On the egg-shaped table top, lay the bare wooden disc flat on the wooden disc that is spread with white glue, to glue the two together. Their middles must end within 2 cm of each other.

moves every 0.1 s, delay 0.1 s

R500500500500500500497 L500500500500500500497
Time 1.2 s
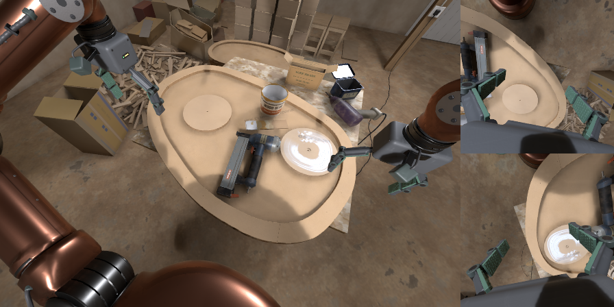C559 R584611296500600500410500543138e620561218 L434591345500600500410500543138e373566294

R494500504500503501500 L500502504500502499500
R486501512500508502493 L501505511501505499494
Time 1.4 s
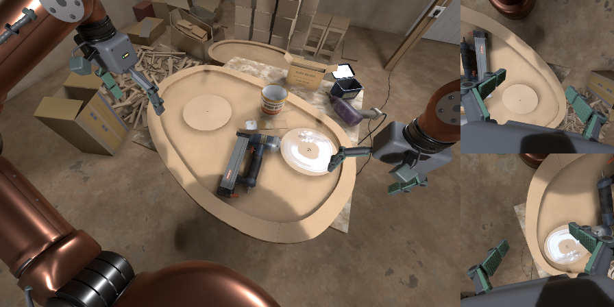C559 R584611296500600500410500543137e620561218 L434591345500600500410500543136e373566294

R474503522500514503500 L502510520501510497500
R463505531499519504497 L503514528502514496496
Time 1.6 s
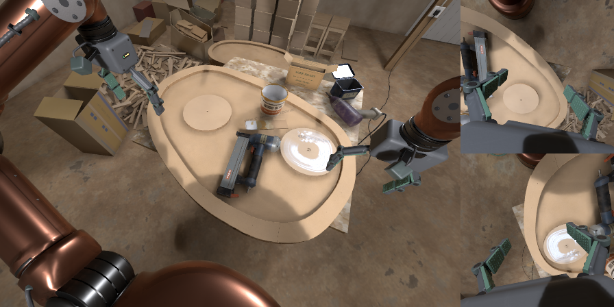C559 R582611298499600500412499547131e619561220 L435592347501600500411501545132e373566295

R456506538499523505500e477496538 L503517534502517495500
R452507541499526506496 L503518537503518495496
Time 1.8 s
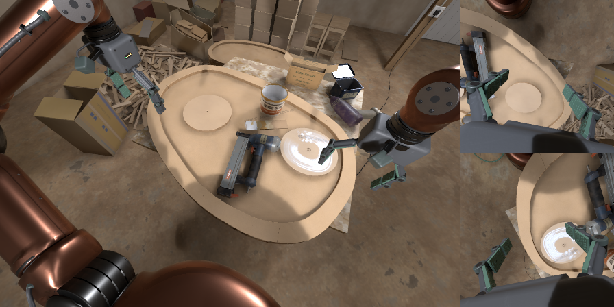C559 R577612303497600500417498555128e617560224 L435594351503600501414502552128e373566295

R450507542500527506500 L504519538503518495500
R450507542500527506496 L504519538503518495496
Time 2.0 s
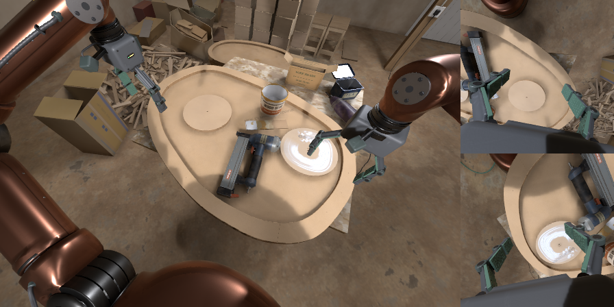C559 R570613309494600499425496566124e613560231 L436597357506600501420504560125e374567297

R450507542500527506500 L504520538503518495500
R450507542500527507496e469501536 L504519538503519495496
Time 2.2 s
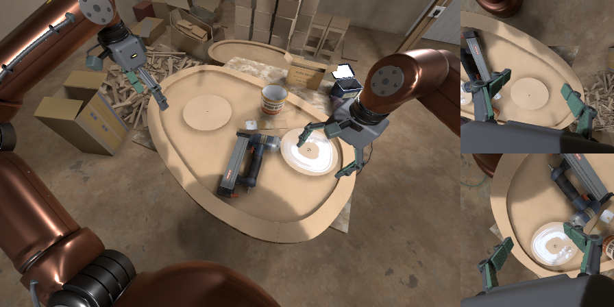C559 R562614315491600500436494576121e609560237 L436600363508600502426505567121e376567298

R450507543500527507500 L504519538504519495500
R450506543500527507496 L504519539504519495496
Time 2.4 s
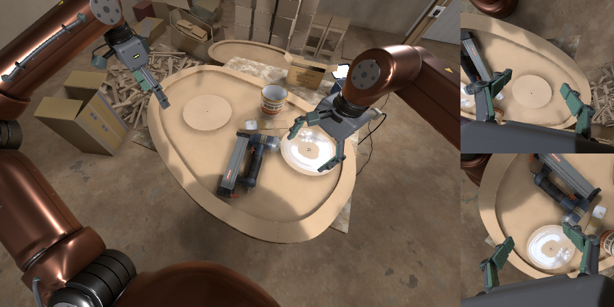C559 R555615322488599501447493585117e604560243 L437603368511599502433506574118e377567300

R450506543500527506500 L504519539504518494500
R450507543500527506497 L503519539503518494496
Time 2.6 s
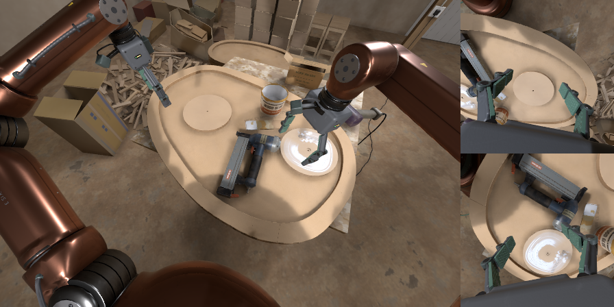C559 R547616328484599503460491591114e599560248 L438606374514599502442507581114e379568302

R450507542500527506500 L503519538503518495500
R450507542501527506496e461505528 L504519538503519495497
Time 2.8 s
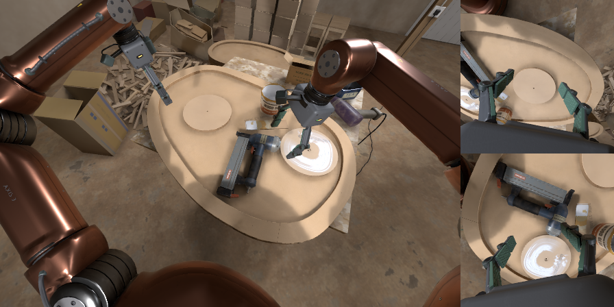C559 R539617335482598504474491596111e593561254 L438609380518598502450508586110e381568304

R451507542501527506500 L505519538504519495500
R450506543501527506496 L504519538504519495496
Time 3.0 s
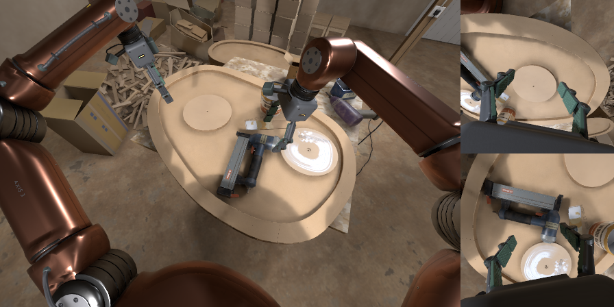C559 R532618341480598507488491599107e587563259 L439612386520598501459508591108e385569307

R450506543501527506500 L504520537504518495500
R450507543500527507496 L504522537503518495496
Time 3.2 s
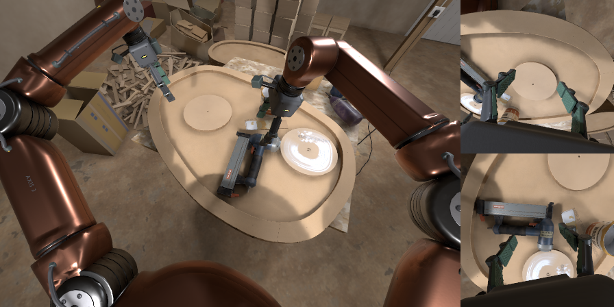C559 R525620348478597510503491600103e581564264 L440615392523597500469507595104e389570311

R451507543500527507500 L504524535503518495500
R451506543500526507496 L504526532503518495497
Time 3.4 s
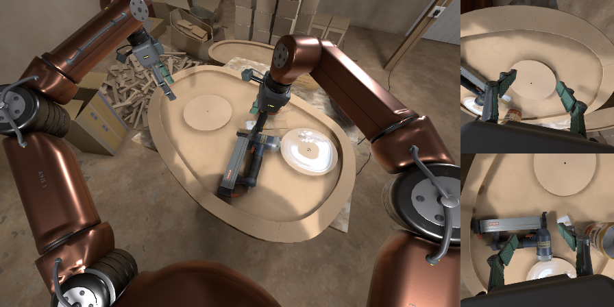C559 R517621355477596513517491598100e573567268 L440619398526597499478507597100e393571314

R451509542501527506500 L503530528503518495500
R452513542501527506500 L503534524503519495500
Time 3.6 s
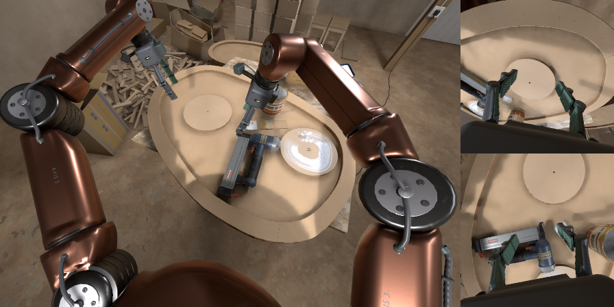C559 R510622362475596515531493595096e565570272 L441623403528596497488506599097e399574318

R456523538501527506500 L502537519503519495500
R462534533500527506500 L502540513503519495500
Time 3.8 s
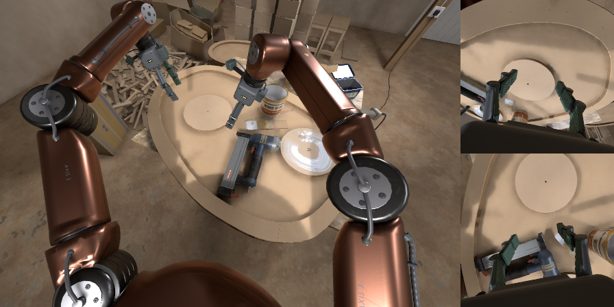C559 R502624368475595519544494589096e555574275 L441628407531595496498505600097e403577322

R472544524500526506500 L501540508503518495500
R482549516500524505500 L501538504503517495500
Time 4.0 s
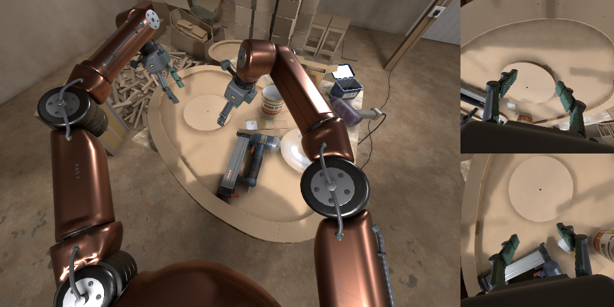C559 R497629373475594522557496582096e547580278 L441634409533594494508504600097e407581324

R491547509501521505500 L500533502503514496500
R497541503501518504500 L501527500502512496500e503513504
